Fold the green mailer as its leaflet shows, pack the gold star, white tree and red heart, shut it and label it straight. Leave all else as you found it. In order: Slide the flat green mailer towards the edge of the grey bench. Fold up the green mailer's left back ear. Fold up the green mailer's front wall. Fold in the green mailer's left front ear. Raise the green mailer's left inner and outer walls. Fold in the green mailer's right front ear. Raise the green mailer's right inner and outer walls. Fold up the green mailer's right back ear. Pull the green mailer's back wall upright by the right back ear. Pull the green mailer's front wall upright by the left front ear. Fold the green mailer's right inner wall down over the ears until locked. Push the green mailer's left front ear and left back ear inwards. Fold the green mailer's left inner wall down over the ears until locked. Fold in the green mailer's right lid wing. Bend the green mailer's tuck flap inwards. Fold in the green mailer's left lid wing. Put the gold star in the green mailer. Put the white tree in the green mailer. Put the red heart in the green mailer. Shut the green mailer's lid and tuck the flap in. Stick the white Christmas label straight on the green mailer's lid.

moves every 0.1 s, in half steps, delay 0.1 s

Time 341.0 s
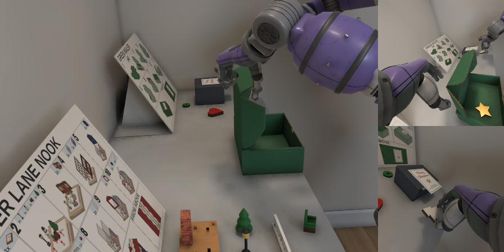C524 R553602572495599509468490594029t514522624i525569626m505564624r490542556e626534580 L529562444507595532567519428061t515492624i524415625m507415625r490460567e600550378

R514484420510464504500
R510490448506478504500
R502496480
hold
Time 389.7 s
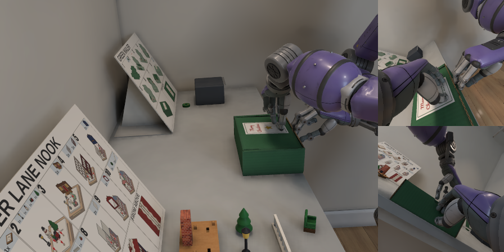C524 R574610477423564501436423501017t515531625i524562625m506562625r490540566e639585550 L560600477503600501502501400029t515476624i524431625m506431626r490459566e599560394

R502500500 L506492498
R514500500m500503501 L502486500
R518502500m500499500 L500486500m499501499
Rm500497499 Lm499502499
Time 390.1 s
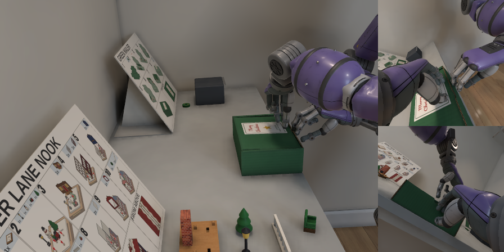C524 R575610477423564501436423501019t515531625i524562625m506566626r490540566e639585550 L561598477504600500502500400030t515476624i524431625m507429626r490459566e599560393

hold
R500500500
Re494498500
hold
hold
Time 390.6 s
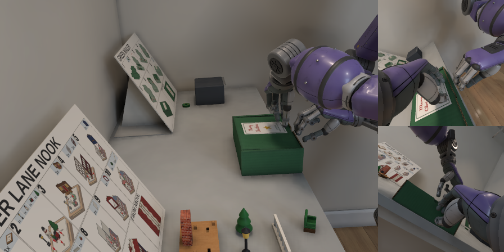C524 R576610477423564501436423501017t515531624i524562625m506563625r490540566e640585550 L561598477504600500502500400029t515476624i524431625m506431626r490459566e599560393

hold
R506482508500498500500t500494500i500506500m500505500 L500482498t500506500i500493500m500494499
R510466518500492498500t500489500i500512500m500511500 L500464492t500512500i500488500m500488499
R502460544500484496500t500484500i500516500m500516500 L498458470t500512500i500489500m500488500
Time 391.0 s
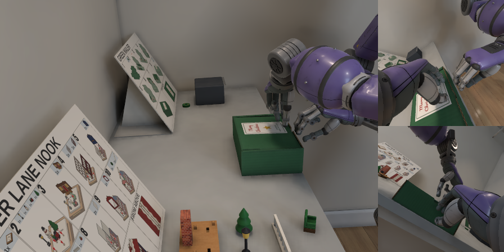C524 R576609477423564501436423501019t515530625i524564625m506564625r490540566e640584551 L561597477504600500502500400032t515477624i524430625m506430625r490459566e598559393

R488466568500478496500t500486500i500514500m500514500e500420596 L496464446
R482470580502474494500e504398606 L490470428
R482470584502472492500e514384602 L490472418
R482470582502472492500e524382588 L492476416
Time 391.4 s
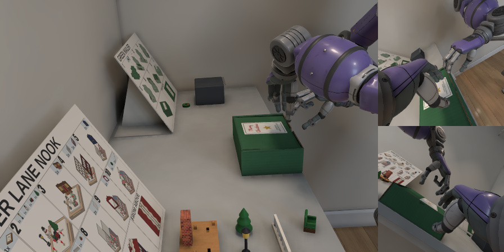C524 R575602489426567490434426491053t515513625i524581625m506581625r490540566e640569569 L560589467503600500502500400054t514488624i524419625m506418625r490459566e599556386

R480468582502472494500 L492474416
R480470580502472494500 L492476416
R482472578500474494500 L492478418
R484474574500476492500 L492480424e520476458
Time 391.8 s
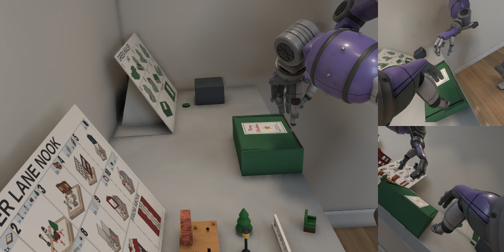C524 R571595505433571477434429476055t515512625i524582625m506582625r490540566e647545585 L558583450503600501502500400055t514488624i524419625m506418625r490459566e604552375

R486478564502478494500 L492482436
R490484546502484496500 L494486454
R494492528500490496500 L496492472
R496496512 L498498488
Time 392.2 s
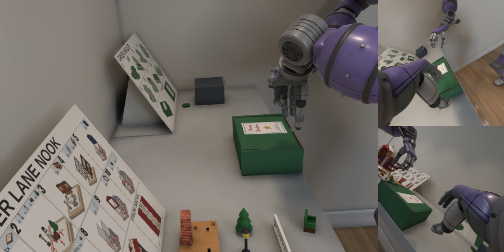C524 R569591518440574468435432465055t515512625i524582625m506582625r490540566e654531589 L557579436503600501502501400055t514488624i524419625m506418625r490459566e608548367

hold
L500500500
R500500500
hold
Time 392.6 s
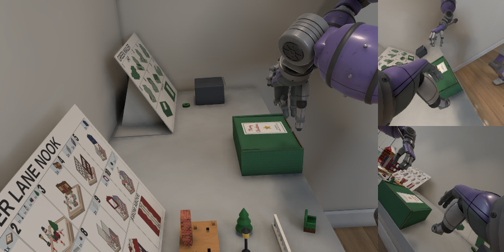C524 R568590520442574467435433464055t515512625i524582625m506582625r490540566e654529589 L557579435504600500502500400055t514488624i524419625m506418625r490459566e608548367

hold
hold
hold
hold
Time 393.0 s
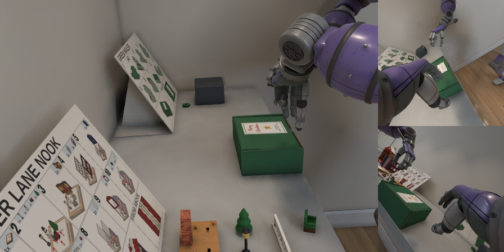C524 R568590520442574466435433464055t515512625i524582625m506582625r490540566e654529589 L557579435504600500502500400055t514488624i524419625m506418625r490459566e608548367

hold
hold
hold
hold
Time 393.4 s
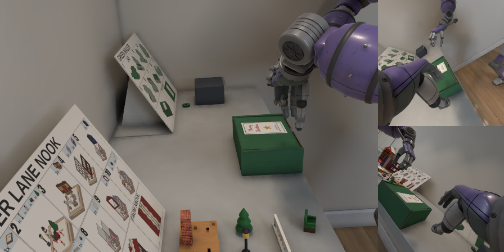C524 R568590520442574466435433464055t515512625i524582625m506582625r490540566e654529589 L557579435504600500502500400055t514488624i524419625m506418625r490459566e608548367

done
